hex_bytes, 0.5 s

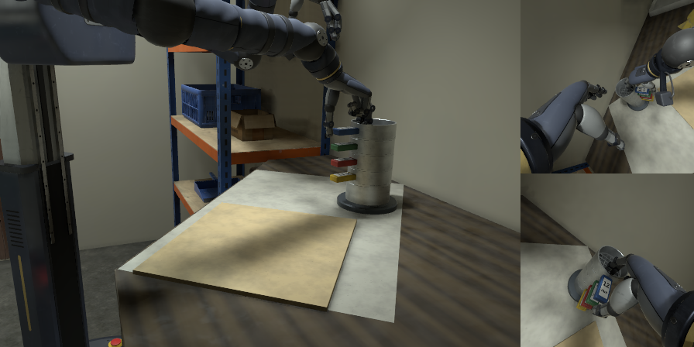R 196 154 963, 8 99 10, 88 -12 46, 77, tips 15 1 124, 23 92 126, 6 92 125, -9 40 64, -21 39 59. L 118 -49 1079, 0 100 0, -95 0 32, 96, tips 15 12 123, 21 -106 124, 4 -106 125, -13 -107 122, -28 -104 102. Camera 348, 0 26 96, 100 -1 0

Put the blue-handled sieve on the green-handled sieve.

81B7DB6258008008000007FF7727F38048847FA8018978007F47FE81C800800800800800800800800800000800800800800800800800800800800800800800800800
